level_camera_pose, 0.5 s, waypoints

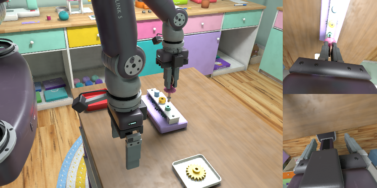R -28 411 411, 0 100 0, 38 0 -93, 94. L 112 426 730, 3 100 -6, 93 -1 37, 14. Base. Camera 594, 1 54 84, 100 -3 0
R493603353500600500538500407094 L528606432503600494593499537014 B500500500

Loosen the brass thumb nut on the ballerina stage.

L518599441503600493593500537009 B501500499
